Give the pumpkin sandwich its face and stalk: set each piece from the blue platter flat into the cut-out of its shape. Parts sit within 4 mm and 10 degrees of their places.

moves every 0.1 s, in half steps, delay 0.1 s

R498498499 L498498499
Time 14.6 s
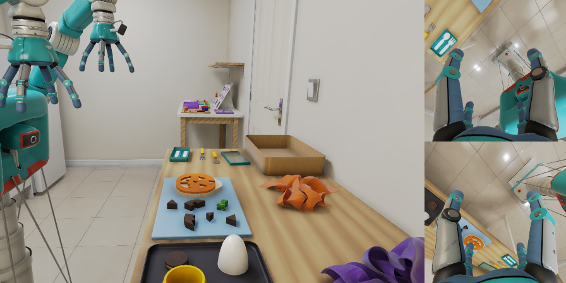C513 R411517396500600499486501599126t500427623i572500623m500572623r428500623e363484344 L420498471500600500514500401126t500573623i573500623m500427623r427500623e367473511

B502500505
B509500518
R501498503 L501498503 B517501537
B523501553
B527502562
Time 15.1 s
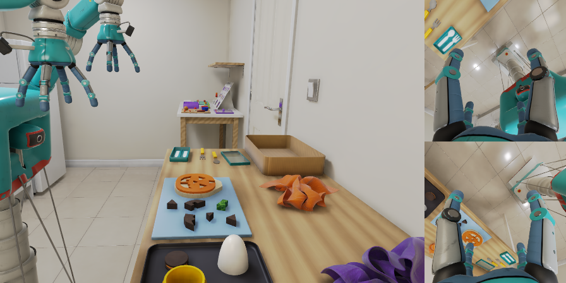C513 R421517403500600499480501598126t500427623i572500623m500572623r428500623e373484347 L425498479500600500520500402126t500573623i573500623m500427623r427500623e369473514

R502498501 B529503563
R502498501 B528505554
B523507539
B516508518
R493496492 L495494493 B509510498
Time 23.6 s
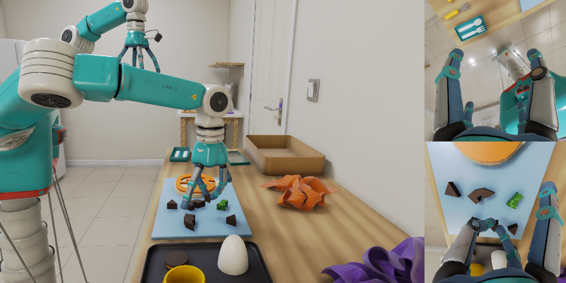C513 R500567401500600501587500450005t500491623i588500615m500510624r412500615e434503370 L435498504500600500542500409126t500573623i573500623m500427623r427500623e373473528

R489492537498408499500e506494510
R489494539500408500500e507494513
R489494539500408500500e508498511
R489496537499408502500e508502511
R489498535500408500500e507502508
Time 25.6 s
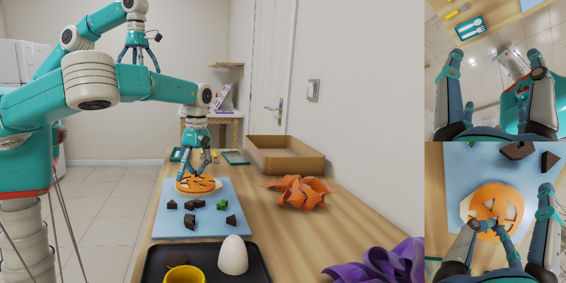C513 R490568439500600499409500542005t500491623i587500616m500510624r413500616e443505383 L435498505500600500542500409126t500573623i573500623m500427623r427500623e373473528

R497496501501498498500
hold
R498496499500500500500
R498502499
R494510499500496500500
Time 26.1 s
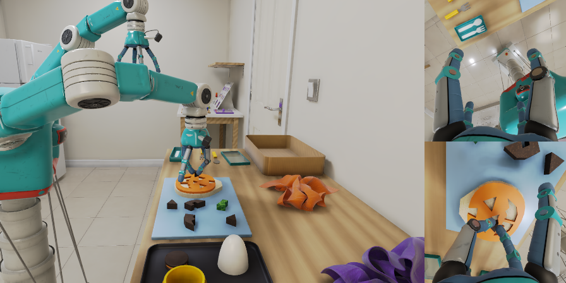C513 R490568440500600499408500540005t500491623i587500616m500510624r413500616e443505384 L435498505500600500542500409126t500573623i573500623m500427623r427500623e373473528

R494516499
R496514498
R498510499
R498510499
R498508499
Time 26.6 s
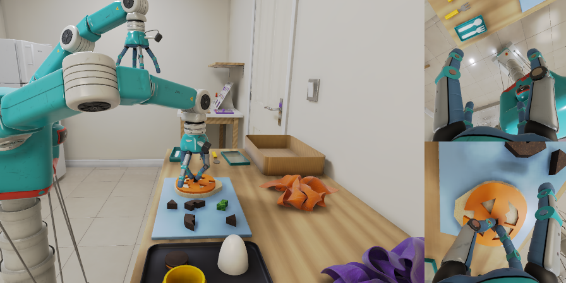C513 R489572440500600499408500538005t500491623i587500616m500510624r413500616e444506383 L435498505500600500542500409126t500573623i573500623m500427623r427500623e373473528

R498504499
R498500499
hold
hold
Rt500503499m500495498
Rt500501499m500498499
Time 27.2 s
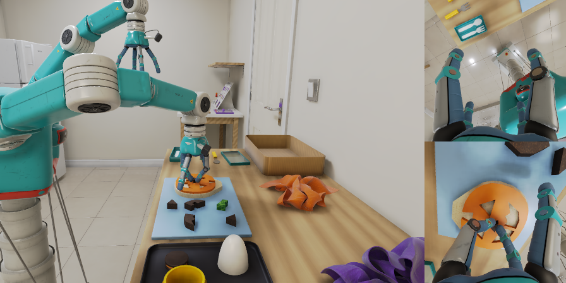C513 R489574440500600499408500538005t500491623i587500616m500510624r413500616e444507383 L435498505500600500542500409126t500573623i573500623m500427623r427500623e373473528

Rt500499500m500501500
Rt500498500m500502500
Rt500497500m500503500
Rt500496500m500504500
Ri503500498r497500498
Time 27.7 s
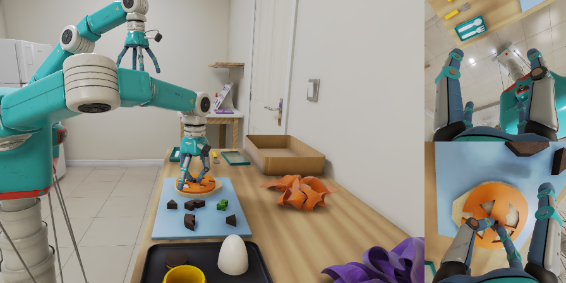C513 R489574440500600499408500538010t500488624i587500616m500512624r413500616e444507383 L435498505500600500542500409126t500573623i573500623m500427623r427500623e373473528

Ri506500496m500502500r494500496
Ri507500495r493500495
R498486499i506500495m500500499r494500495
R500474496
R512466477i502500498r498500498
